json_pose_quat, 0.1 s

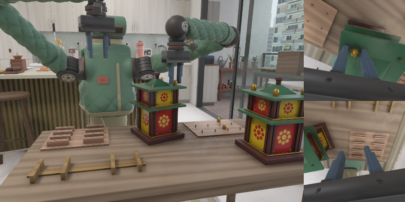R 722 -82 1108, 0 0 -100, 24 -97 0, 40. L 674 218 1004, 0 0 -100, 24 -97 0, 26. Camera 1490 -108 1115, -94 26 -22, 27 96 1
{"right": {"position": [0.722, -0.082, 1.108], "rotation": [0.000, 0.993, 0.121, -0.001], "gripper": 0.040}, "left": {"position": [0.674, 0.218, 1.004], "rotation": [0.000, 0.993, 0.120, 0.002], "gripper": 0.026}}

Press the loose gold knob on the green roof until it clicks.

{"left": {"position": [0.675, 0.218, 1.018]}}
